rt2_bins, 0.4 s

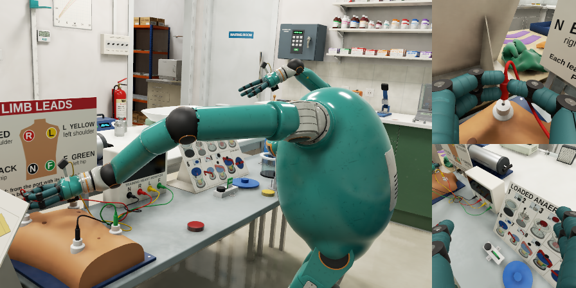R 388 -236 418, 70 51 -50, 59 -81 0, 126, tips 0 -75 146, 12 74 147, -12 74 147. L 647 641 158, 62 75 -21, 77 -64 -3, 4, tips 0 12 130, 12 -8 130, -12 -10 132. Base. Camera -239 1319 558, 43 -88 -21, -89 -45 6

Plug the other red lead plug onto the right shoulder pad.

0 128 128 128 128 128 128 0 128 128 128 128 128 128 128 128 128 129 129 122 128 128 128 255 128 128 128 128 128 128 128 128 128 128 128 128
